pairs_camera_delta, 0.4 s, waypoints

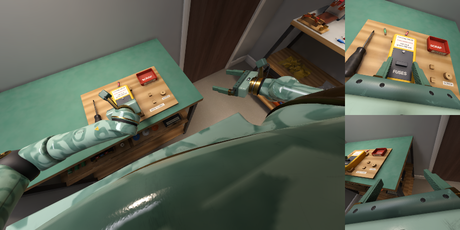R 229 -161 529, -68 -36 64, 65 -70 29, 110. L -214 -47 510, -37 -34 86, 87 -45 20, 53. Camera 536, 0 -41 -91

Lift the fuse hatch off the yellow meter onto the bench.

R: position x=+0 y=+0 z=+0 rotation rx=+0.0 ry=+0.0 rz=+0.1 | L: position x=-4 y=+0 z=+22 rotation rx=+0.0 ry=-0.1 rz=+0.0
